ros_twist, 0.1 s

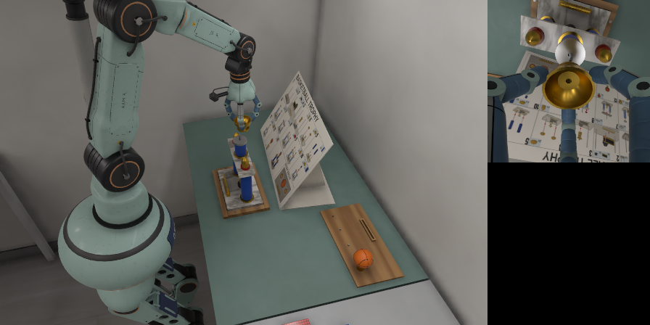R 360 187 319, 0 0 -100, 29 96 0, 50, tips 0 -33 146, 29 17 146, -29 16 146. Base. Camera 173 -779 1010, 14 73 -66, 97 -22 -4

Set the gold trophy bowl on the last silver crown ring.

twist: {linear: {x: -0.019, y: 0.001, z: -0.015}, angular: {x: 0.00, y: 0.00, z: 0.00}}
gripper: {position: 0.035}
thumb: {thumb_x: 0.000, thumb_y: 0.000, thumb_z: 0.000}
index: {index_x: 0.000, index_y: 0.000, index_z: 0.000}
middle: {middle_x: 0.000, middle_y: 0.000, middle_z: 0.000}
cmd_vel: {linear: {x: 0.000, y: 0.000}, angular: {z: 0.00}}
